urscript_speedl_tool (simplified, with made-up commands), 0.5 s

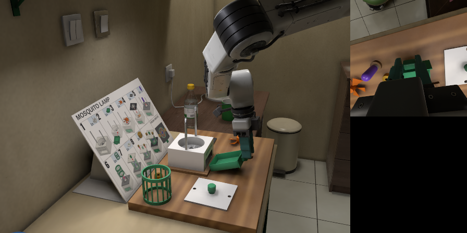R 216 496 922, 15 99 -8, -42 -1 -91, 27. Base. Camera 1359, -1 37 93, 100 3 0

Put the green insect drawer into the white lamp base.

speedl(in_tool([-0.008, -0.016, 0.038, 0.02, -0.31, -0.13]), a=5)
rq_move(209)
set_base([0.000, 0.000, 0.000])
